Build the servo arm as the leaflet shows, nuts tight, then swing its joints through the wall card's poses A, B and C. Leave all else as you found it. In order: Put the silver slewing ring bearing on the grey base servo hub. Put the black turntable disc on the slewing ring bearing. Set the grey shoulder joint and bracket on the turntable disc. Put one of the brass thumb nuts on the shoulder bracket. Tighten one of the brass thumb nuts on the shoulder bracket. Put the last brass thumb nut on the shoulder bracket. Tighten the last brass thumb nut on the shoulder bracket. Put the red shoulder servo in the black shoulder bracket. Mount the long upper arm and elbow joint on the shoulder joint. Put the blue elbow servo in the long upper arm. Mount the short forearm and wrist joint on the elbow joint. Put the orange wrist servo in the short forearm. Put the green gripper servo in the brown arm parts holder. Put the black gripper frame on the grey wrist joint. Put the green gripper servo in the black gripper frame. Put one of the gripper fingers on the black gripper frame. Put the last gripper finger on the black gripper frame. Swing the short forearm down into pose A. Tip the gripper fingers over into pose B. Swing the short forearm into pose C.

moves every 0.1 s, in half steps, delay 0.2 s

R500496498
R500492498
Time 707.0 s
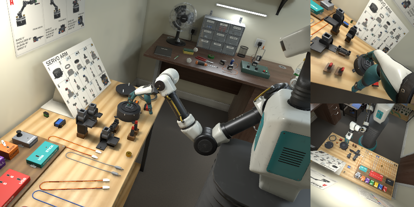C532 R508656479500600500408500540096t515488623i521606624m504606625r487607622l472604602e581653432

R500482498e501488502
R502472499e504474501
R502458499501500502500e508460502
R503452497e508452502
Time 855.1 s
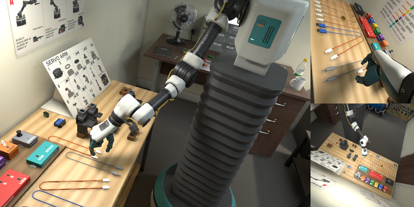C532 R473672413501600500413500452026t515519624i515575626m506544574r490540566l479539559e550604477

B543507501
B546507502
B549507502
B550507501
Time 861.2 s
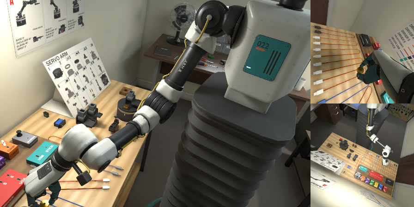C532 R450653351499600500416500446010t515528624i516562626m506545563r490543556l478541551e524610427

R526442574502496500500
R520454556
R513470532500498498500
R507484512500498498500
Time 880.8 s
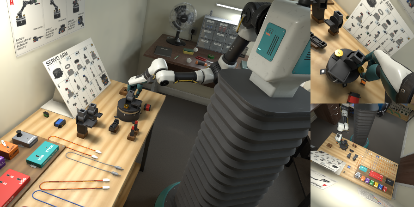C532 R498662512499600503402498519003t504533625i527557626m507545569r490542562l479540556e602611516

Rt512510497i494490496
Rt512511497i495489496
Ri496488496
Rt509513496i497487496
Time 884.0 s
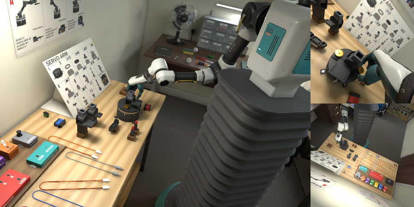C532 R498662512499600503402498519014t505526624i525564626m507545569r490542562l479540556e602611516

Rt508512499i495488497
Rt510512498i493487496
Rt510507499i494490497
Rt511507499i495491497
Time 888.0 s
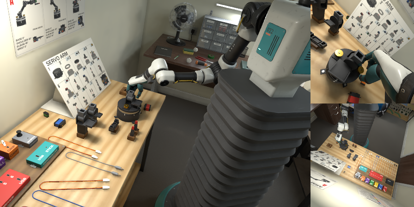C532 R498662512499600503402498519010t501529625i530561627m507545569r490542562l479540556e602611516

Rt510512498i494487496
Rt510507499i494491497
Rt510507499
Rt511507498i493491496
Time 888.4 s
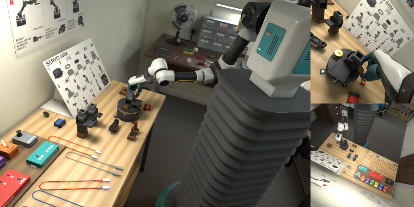C532 R498662512499600503402498519002t503534624i529556626m507545569r490542562l479540556e602611516

Rt512508498i494491496
Rt512509497i494490495
Rt512511497i495489496
Rt512512497i496489496
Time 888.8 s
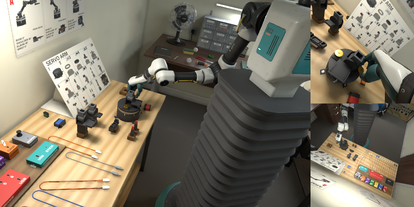C532 R498662512499600503402498519007t506531624i523560626m507545569r490542562l479540556e602611516

Ri497488496
hold
Rt503498499i497502499
Rt502495499i499504499
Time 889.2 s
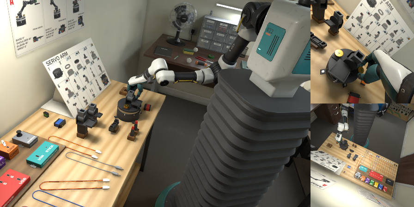C532 R498662512499600503402498519010t514529625i517562626m507545569r490542562l479540556e602611516

Rt500495500i501504500
Rt494498500i507501500
Rt488502500i511498500
Rt486506500i513494500
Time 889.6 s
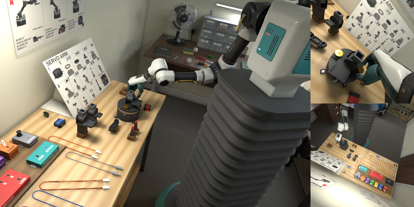C532 R498662512499600503402498519016t515524624i516566626m507545569r490542562l479540556e602611516

Rt490507500i508493500
Rt499509500i502491499
Rt506512499i495488497
Rt510513498i493487496
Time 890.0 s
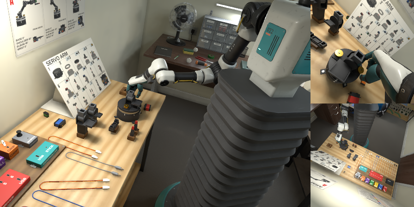C532 R498662512499600503402498519008t500530624i530560626m507545569r490542562l479540556e602611516

Rt510508499i494490497
Rt511507499i495491497
Ri495491497
Rt511508498i494491496
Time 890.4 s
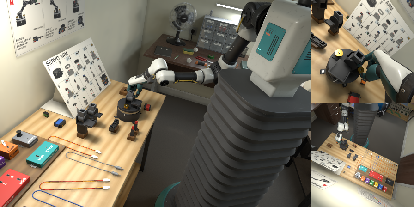C532 R498662512499600503402498519003t504533624i527557626m507545569r490542562l479540556e602611516

Rt512509497i494491495
Rt513510497i494490496
Ri495489496
Rt511512497i496488496
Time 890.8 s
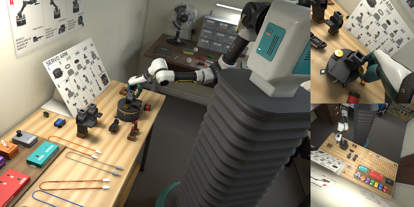C532 R498662512499600503402498519007t507530624i523560626m507545569r490542562l479540556e602611516

Rt509513496
Rt504511496i499488496
Rt502503498i499496498
Rt502496500i499503500
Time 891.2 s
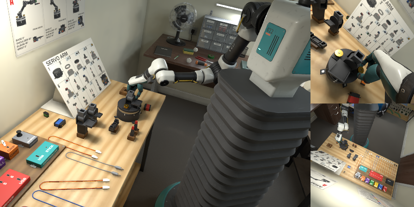C532 R498662512499600503402498519010t514529625i517562626m507545569r490542562l479540556e602611516

Rt502495500i500504500
hold
Rt500498500
hold
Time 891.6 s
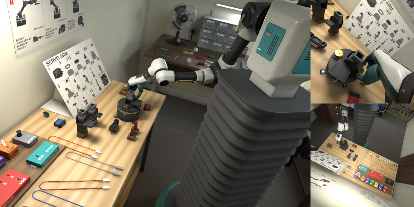C532 R498662512499600503402498519016t516525624i516565626m507545569r490542562l479540556e602611516

hold
Rt500501500i500501500m500500501r500500501
Rt499502500i499502499m500499504r500498504l500499502
Rl500499503
Rt499505500i500494499m500499503
Ri500496500r500500501
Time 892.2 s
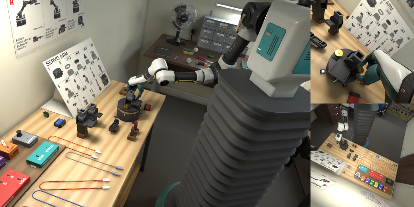C532 R498662512499600503402498519016t515525624i515567625m507544573r490540565l479539558e602611516

Rt500504500i500496500
Rt500501500i500499500
Rt501505499i501495499m500500499r500500499l500500499
Rt501509497i502491497m500500497r500500497l500500497
Rt501511497i502489497l501500497
Rt500511497i501489497m500500497r500500497
Rm500500497r500500497l501501498
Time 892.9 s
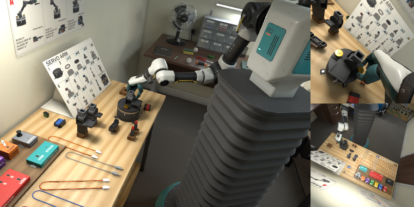C532 R498662512499600503402498519010t515529624i516563625m507544572r490540564l478539557e602611516

Rm500500497l501501498
Rm500500497r500500497l500500498
Rm500500497l500500498
Rm500500497r500501497l500500498
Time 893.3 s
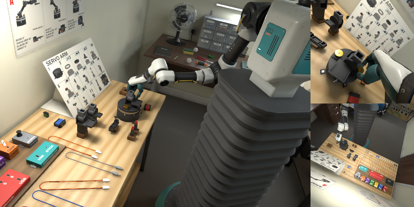C532 R498662512499600503402498519009t515529624i515563625m507544568r490540560l479540554e602611516

hold
Rm500500497r500501498l500501498
hold
hold
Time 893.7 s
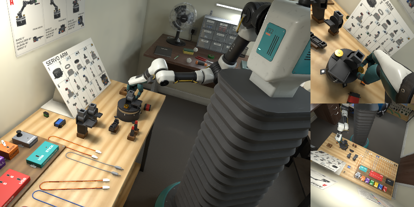C532 R498662512499600503402498519009t515529624i515563625m507544565r490541558l479540552e602611516

Rm500501499r499501499l500501499
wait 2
Rt501510497m500500501r500500501l500500501
Rt500499500i500501500m500499502r500499502l500499502
Rt499495500i500505500m500499503r500499503
Rt495496500i504504500m500500503l501499502
Rt490500500i510500500r500500502
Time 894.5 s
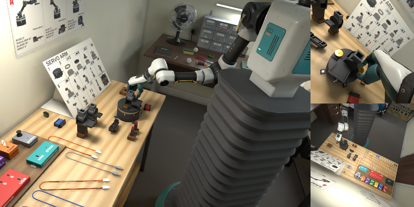C532 R498662512499600503402498519011t515528624i515564625m507544564r490541558l478541552e602611516

Rt486505500i513495500m500500502r500500502l501500501
Rt488507500i512493500l500500501
Rt496508500i505492499m500500502l500500501
Rt504510499i497490498r500500501
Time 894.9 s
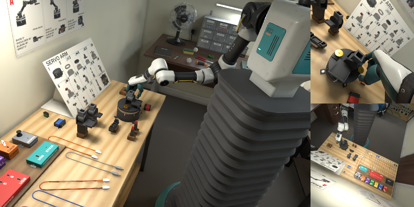C532 R498662512499600503402498519011t503528624i527563625m507544567r490541560l479541554e602611516

Rt510512499i493487497l501500501
Rt511508499r500500501
Ri495491497m500500501
Rt511507499i495492496
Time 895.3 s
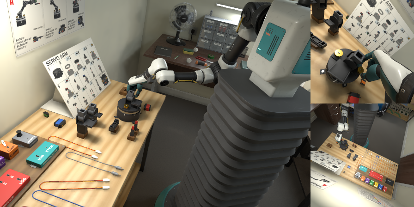C532 R498662512499600503402498519001t502534624i528557625m507544568r490541561l479541555e602611516

Rt511508498i494492496r500500501
Rt512508498i494492496
Rt512509497i494491496
Rt513510497i495490496
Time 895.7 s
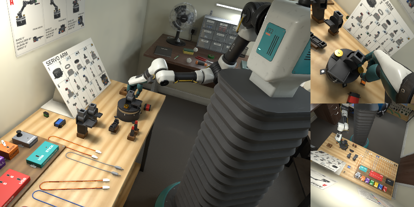C532 R498662512499600503402498519004t504532624i525559625m507544569r490541562l479541555e602611516

Ri495489496
Rt511513496l500500501
Rt505500500i497501500
Rt503497500i499503500
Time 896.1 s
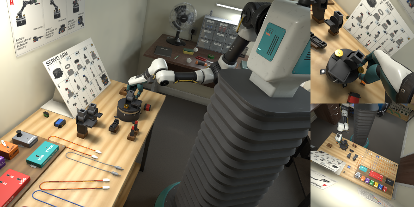C532 R498662512499600503402498519009t512529624i517562626m507544569r490541563l479541556e602611516

Rt501496500i499505500
Rt498497499i502503499
Rt492499499i507501499
Rt487504500i512496500
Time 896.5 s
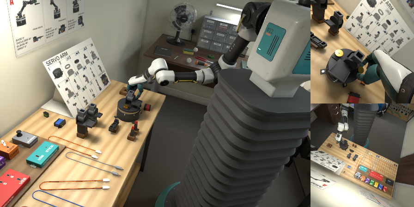C532 R498662512499600503402498519015t515526624i515566626m507544569r490541563l479541556e602611516

Rt487507500i513493500
Rt492508500i508493500
Rt501509500i500491499
Rt507511499i494488497
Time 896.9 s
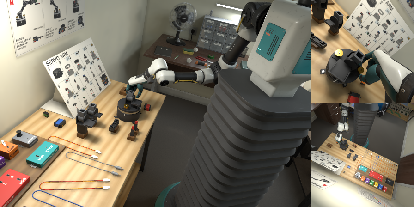C532 R498662512499600503402498519009t501529624i530562625m507544569r490541563l479541556e602611516

Rt510512498i493487496
Rt511507499i495491497
Ri495492497
Rt511507499i494492497
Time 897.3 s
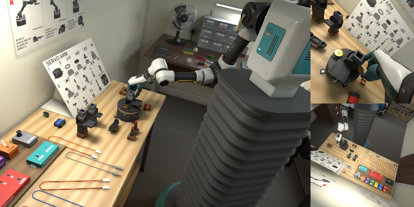C532 R498662512499600503402498519000t502535624i528557625m507544569r490541563l479541556e602611516

Rt512508498i494492496
Ri494491496
Rt513510497i495491496
Ri495490496
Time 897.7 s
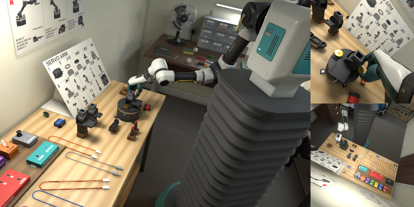C532 R498662512499600503402498519005t505532624i524559626m507544569r490541563l479541556e602611516

Rt511512496i496489496
Rt510513496
Rt504499500i498502500
Rt502496500i500505500
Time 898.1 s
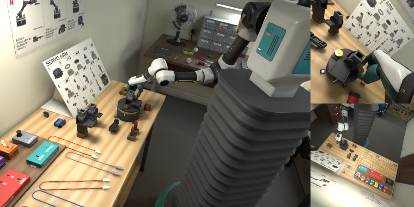C532 R498662512499600503402498519010t512529624i516562626m507544569r490541563l479541556e602611516

Rt499496500
Rt494498499i505502499
Rt489502500i511498500
Rt486506500i513494500
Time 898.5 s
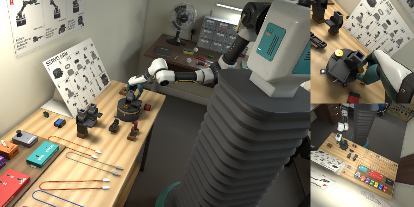C532 R498662512499600503402498519016t513525624i517567625m507544569r490541563l479541556e602611516

Rt490508500i510493500
Rt497508499i503492499
Rt505510499i496490498
Rt509512498i493487496
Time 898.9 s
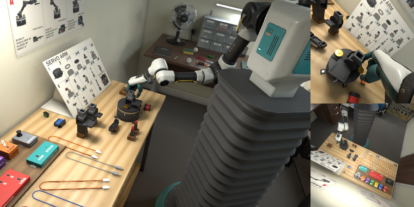C532 R498662512499600503402498519005t500532624i530560625m507544569r490541563l479541556e602611516

Rt511508499i494491497
hold
Rt511507499
Rt511508498i495492496
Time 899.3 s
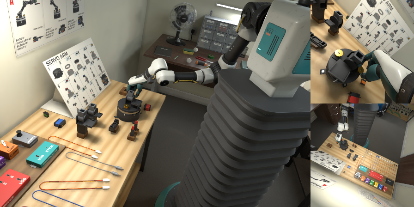C532 R498662512499600503402498519002t503534624i526558625m507544569r490541563l479541556e602611516

Rt512508498i494491496
Rt513509497i494491496
Rt513510497i495490496
Rt512512496i496489496
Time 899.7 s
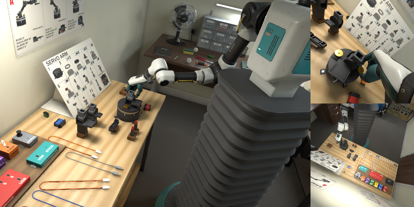C532 R498662512499600503402498519006t506531624i523560625m507544569r490541563l479541556e602611516

hold
Rt504500500i497501500
Rt502497500i499504500
Rt501496500i500505500
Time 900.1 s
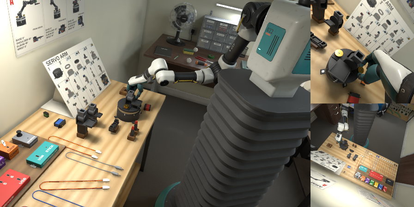C532 R498662512499600503402498519010t514529624i516562625m507544569r490541563l479541556e602611516

Rt497497500i503503500
Rt491500500i508500500
Rt486504500i512495500
Rt487507500i512493500
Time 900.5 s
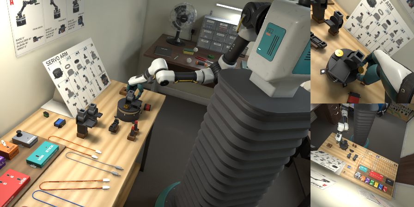C532 R498662512499600503402498519016t513525624i518567626m507544569r490541563l479541556e602611516

Rt494508499i506492499
Rt503510499i499491498
Rt509512499i494488497
Rt509512499i493488497
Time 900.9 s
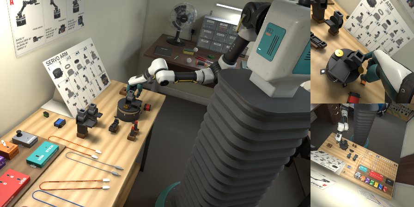C532 R498662512499600503402498519005t500532624i530560625m507544569r490541563l479541556e602611516

Rt510508499i495491497
Rt511507499i495492497
Rt511507498i495492496
Rt512508498i494492496
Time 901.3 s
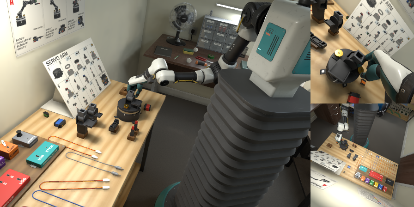C532 R498662512499600503402498519002t503534624i527557626m507544569r490541563l479541556e602611516

Rt512509497i494491495
Rt513510497i495490496
Ri496489496
Rt511513496i497489496
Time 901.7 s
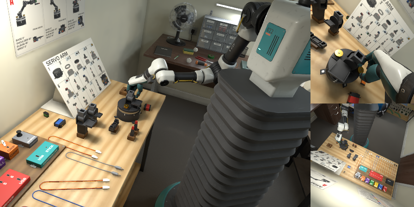C532 R498662512499600503402498519008t508530624i520561625m507544569r490541563l479541556e602611516

hold
Rt503498500i498502500
Rt501495500i499505500
Rt498496500i501504500
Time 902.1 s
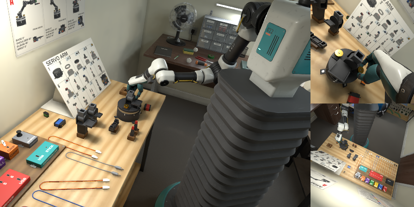C532 R498662512499600503402498519010t515529624i516563625m507544569r490541563l479541556e602611516

Rt493498500i506502500
Rt488503500i512497500
Rt486506500i513494500
Rt491508499i509492499
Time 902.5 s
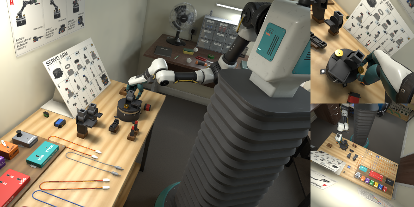C532 R498662512499600503402498519015t508525624i522566626m507544569r490541563l479541556e602611516

Rt499509499i501491498
Rt507511499i495489497
Rt510512499i493487497
Rt511508500i495491498
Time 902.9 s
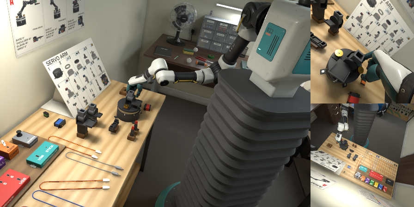C532 R498662512499600503402498519002t500534624i529558624m507544569r490541563l479541556e602611516

Ri495492497
Rt511508498i495492496
Rt512508498i495492496
Rt512509497i494491496
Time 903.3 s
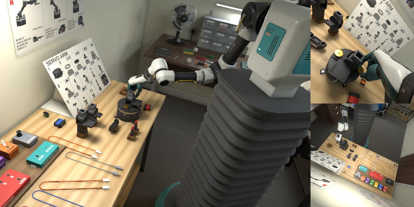C532 R498662512499600503402498519002t503534625i526557625m507544569r490541563l479541556e602611516

Rt513509497i494491496
Rt513511497i495490496
Rt512512496i496489496
hold
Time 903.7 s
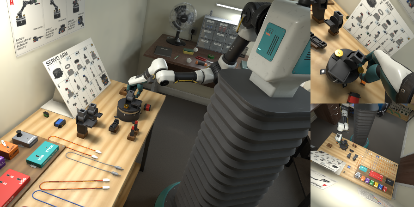C532 R498662512499600503402498519008t509529624i520561625m507544569r490541563l479541556e602611516

Rt503499500i497501500
Rt502496500i499504500
Rt500496500i500505500
Rt496498500i504503500
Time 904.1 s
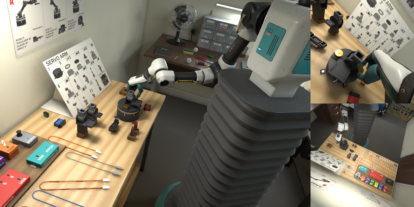C532 R498662512499600503402498519011t514528624i516563626m507544569r490541563l479541556e602611516

Rt490501500i510499500
Rt486505500i513495500
Rt488507499i511493499
Rt495508499i504492499
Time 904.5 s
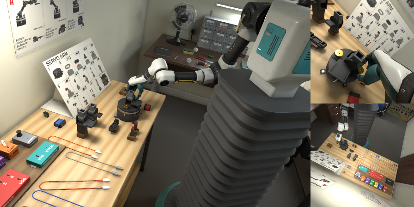C532 R498662512499600503402498519013t505526624i525565626m507544569r490541563l479541556e602611516

Rt504510499i497490498
Rt509512499i493487497
Rt511508500
Ri495491497
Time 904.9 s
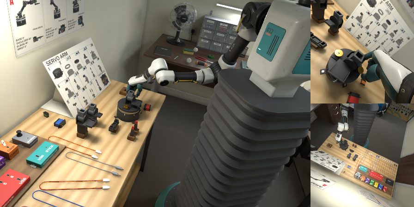C532 R498662512499600503402498519002t501534624i528557625m507544569r490541563l479541556e602611516

Rt511508499
Rt511508498i495492496
Rt512508498i494492496
Rt513509497i494491496
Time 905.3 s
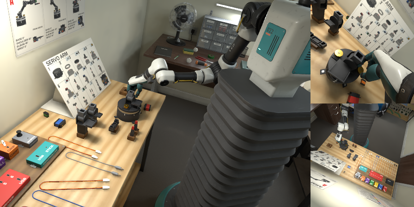C532 R498662512499600503402498519003t503533624i526558626m507544569r490541563l479541556e602611516

Rt513510497i495490496
Rt512511496i496489496
Rt511513496i497489496
Rt505500500i496501500
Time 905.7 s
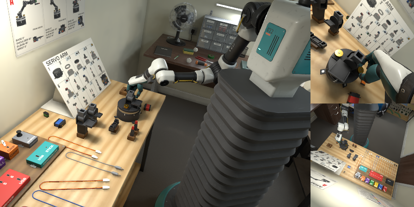C532 R498662512499600503402498519008t509530624i520561626m507544569r490541563l479541556e602611516

Rt503497500i498503500
Rt501496500i499505500
Rt498497499i502503499
Rt492499500i507501500
